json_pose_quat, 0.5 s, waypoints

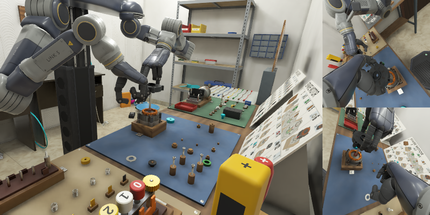R 408 -161 153, 0 0 -100, 58 81 0, 12, tips 17 27 106, 17 66 108, 6 43 74, -10 40 66, -21 39 59. L 370 -9 189, 0 7 -100, 1 100 7, 71, tips 15 -4 124, 24 -89 125, 6 -90 125, -10 -42 56, -22 -41 51. Base. Camera 764 -585 332, -49 82 -32, 85 53 6
{"right": {"position": [0.408, -0.161, 0.153], "rotation": [0.001, 0.307, 0.952, -0.002], "gripper": 0.012, "thumb": [0.017, 0.027, 0.106], "index": [0.017, 0.066, 0.108], "middle": [0.006, 0.043, 0.074], "ring": [-0.010, 0.040, 0.066], "little": [-0.021, 0.039, 0.059]}, "left": {"position": [0.370, -0.009, 0.189], "rotation": [0.001, 0.003, 0.999, 0.036], "gripper": 0.071, "thumb": [0.015, -0.004, 0.124], "index": [0.024, -0.089, 0.125], "middle": [0.006, -0.090, 0.125], "ring": [-0.010, -0.042, 0.056], "little": [-0.022, -0.041, 0.051]}, "base": [0.000, 0.000, 0.000]}

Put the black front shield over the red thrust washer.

{"right": {"position": [0.408, -0.161, 0.154], "rotation": [-0.002, 0.300, 0.954, -0.001], "thumb": [0.017, 0.028, 0.106], "index": [0.017, 0.067, 0.108], "middle": [0.006, 0.043, 0.073], "little": [-0.022, 0.040, 0.059]}, "left": {"position": [0.368, -0.010, 0.183], "rotation": [0.000, 0.005, 0.999, 0.034], "gripper": 0.056, "thumb": [0.016, -0.028, 0.123], "index": [0.023, -0.077, 0.125], "middle": [0.006, -0.077, 0.124], "ring": [-0.010, -0.042, 0.057], "little": [-0.021, -0.041, 0.051]}}
